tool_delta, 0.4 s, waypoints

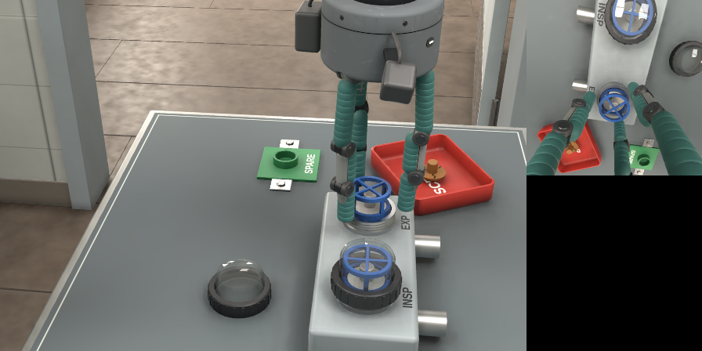R 94 425 633, 0 100 0, -71 0 -70, 54. Camera 505, -1 54 84, 100 2 0

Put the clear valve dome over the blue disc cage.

R500500490500500500506
